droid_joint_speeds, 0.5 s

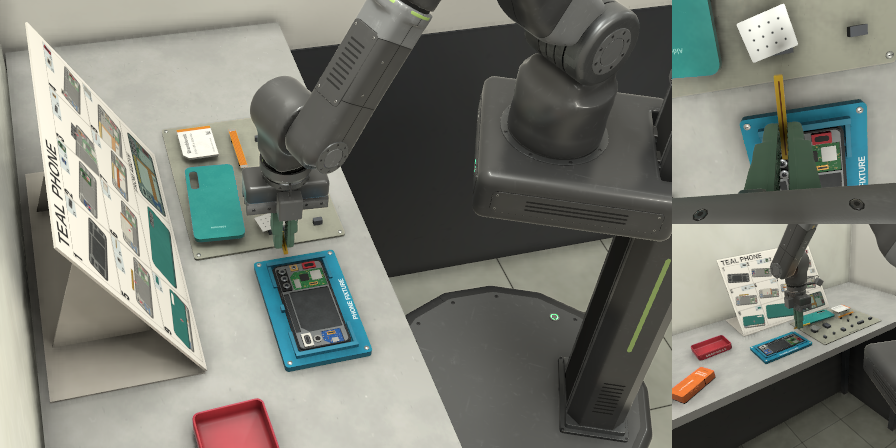R joints -43 49 97 -1 34 -66, 434 260 51, 0 -1 -100, -94 -34 0, 6. Torso joints 507. Camera 285 1229 1060, 6 -71 -71, -99 -14 6

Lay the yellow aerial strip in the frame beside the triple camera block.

[-0.35, 0.10, -0.24, 0.02, 0.13, 0.22, 0.95, 0.000]
